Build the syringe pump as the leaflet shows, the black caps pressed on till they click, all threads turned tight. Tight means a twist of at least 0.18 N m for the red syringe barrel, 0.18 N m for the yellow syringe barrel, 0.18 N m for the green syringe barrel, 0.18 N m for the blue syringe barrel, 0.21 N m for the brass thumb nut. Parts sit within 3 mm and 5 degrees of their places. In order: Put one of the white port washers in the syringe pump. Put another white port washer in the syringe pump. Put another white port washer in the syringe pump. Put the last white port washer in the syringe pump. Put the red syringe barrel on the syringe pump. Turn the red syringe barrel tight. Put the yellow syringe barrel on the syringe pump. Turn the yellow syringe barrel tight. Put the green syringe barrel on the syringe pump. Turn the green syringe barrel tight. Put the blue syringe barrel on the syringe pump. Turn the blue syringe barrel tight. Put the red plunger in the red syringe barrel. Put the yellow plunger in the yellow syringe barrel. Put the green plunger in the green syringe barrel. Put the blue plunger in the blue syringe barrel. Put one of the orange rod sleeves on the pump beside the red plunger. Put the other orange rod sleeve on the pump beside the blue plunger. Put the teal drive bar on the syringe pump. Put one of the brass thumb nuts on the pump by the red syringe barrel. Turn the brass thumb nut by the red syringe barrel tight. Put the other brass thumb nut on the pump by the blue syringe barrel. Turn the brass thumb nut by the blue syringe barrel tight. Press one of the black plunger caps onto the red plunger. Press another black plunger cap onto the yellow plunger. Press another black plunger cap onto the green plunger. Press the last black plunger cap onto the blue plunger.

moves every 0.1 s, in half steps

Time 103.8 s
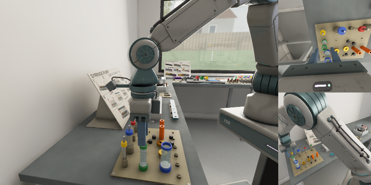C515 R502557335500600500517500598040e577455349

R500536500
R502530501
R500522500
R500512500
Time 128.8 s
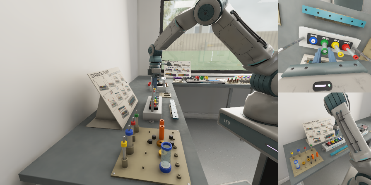C515 R525550462499600500513500401021e567456393

R502500501501616498500
R502500501501602498500
R502500501501580498500
R502500501500556500500
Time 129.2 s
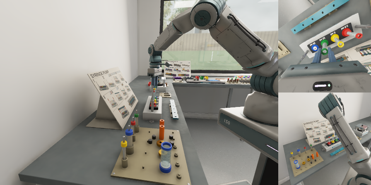C515 R525550462500600500442500418022e563460388

R502500501500534500500
R502500501500518500500
hold
hold
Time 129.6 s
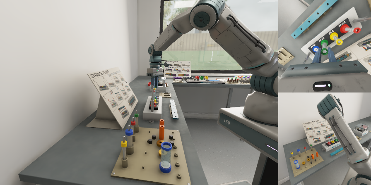C515 R525550462500600500434500425021e562461387

R501500503500502500519
hold
R500500500
hold
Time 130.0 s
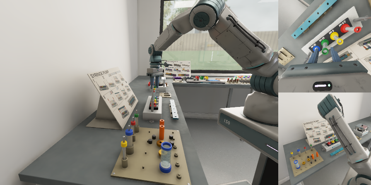C515 R525550462500600500433500426040e562461387

hold
hold
R501486498500498500500
R500468496500496500500
R498442478500482500500
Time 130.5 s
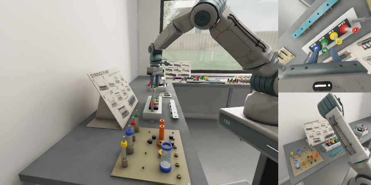C515 R525548462500600500433500425040e563460387

R498426458500466500500
R496424432500444500500
R497436414500426500508
R494462397500414500500
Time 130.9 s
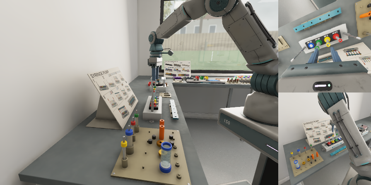C515 R524533449500600500465500407048e574450380

R494482390500408500500
R496494386498406499500
R496498386498404499500
R494500385498404499500
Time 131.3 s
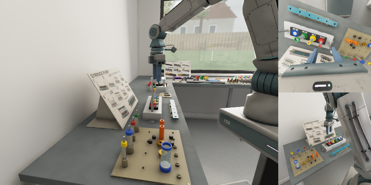C515 R523530426500600500530500405048e587441373

R494500385500404500500
R493500387500406500500
R495500388498406499500
R493500387498406499500
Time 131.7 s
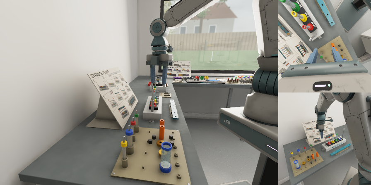C515 R522530403500600500583500444048e596437370

R494500385498404499500
R496500386498404499500
R495502388498404499500
R492510389497406501500
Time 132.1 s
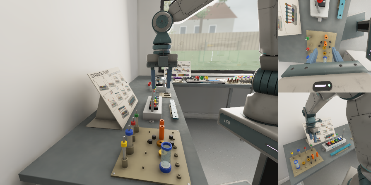C515 R521530379501600500600499509048e600435368

R494520390499408502500
R495538395500414500500
R496552402498418499500e476518464
R495566409498422499500
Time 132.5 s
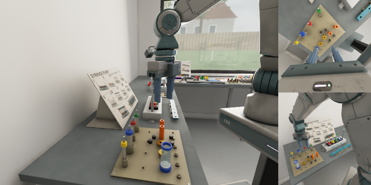C515 R520537358500600500575500566048e598438363

R495572413498426499500
R496574416500430500500
R495568420499434502500
R496550436497448501500
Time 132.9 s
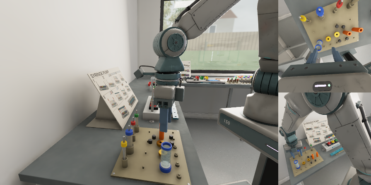C515 R519552340500600501533499594048e590443355

R498532458498464499500
R499516481500482500500
hold
hold
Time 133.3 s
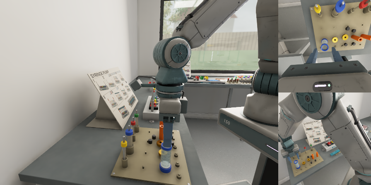C515 R519557334500600500517500599048e587446353

hold
hold
hold
R500510500
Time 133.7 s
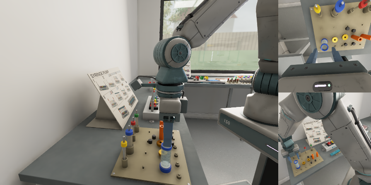C515 R519556334500600500517500598048e587446353

R498520499
R498530499
R499532502
R501530503
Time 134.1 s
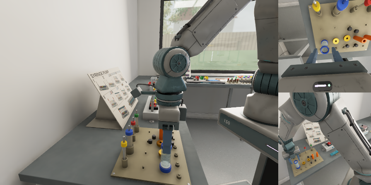C515 R518562334500600500517500598048e585448352

R500522500
R500512500
hold
hold
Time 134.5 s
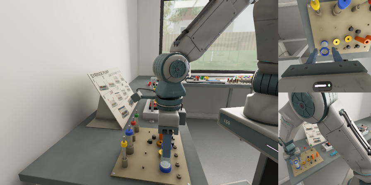C515 R518565334500600500518500598048e584449351

R500498500500500500460
R500498500500500500460
R500500500500500500463
R500500500
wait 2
R502486505500496500500
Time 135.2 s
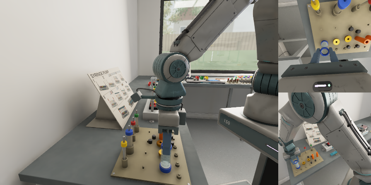C515 R518565334500600500518500598030e584449351

R501468514500492500500
R502440538498482499500
R503422558498470499500
R505412575500462500500
